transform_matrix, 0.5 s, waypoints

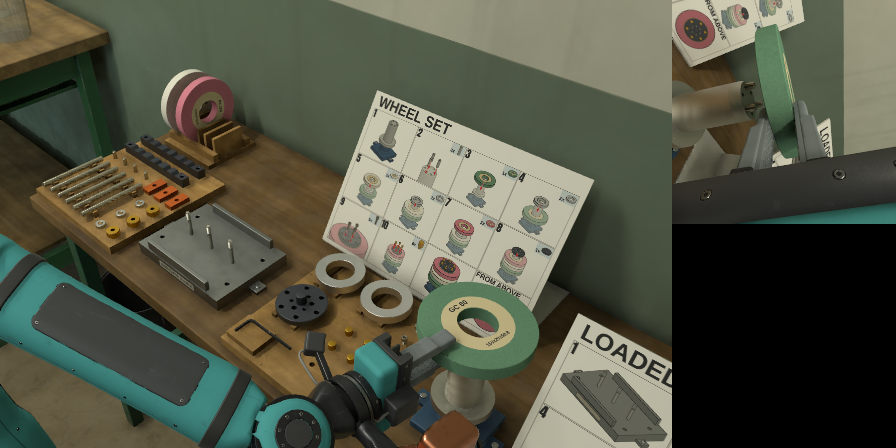R 322 -491 1027, 89 -46 -3, 3 -2 100, 20. Base. Camera -211 -608 1644, 70 34 -62, 44 -90 0
matrix: 0.461 0.029 0.887 0.322 0.887 -0.018 -0.461 -0.491 0.002 0.999 -0.034 1.027; gripper: 0.020
base: 0.000 0.000 0.000

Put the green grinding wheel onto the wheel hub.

matrix: 0.473 0.005 0.881 0.323 0.881 -0.003 -0.473 -0.490 0.000 1.000 -0.006 1.011; gripper: 0.000
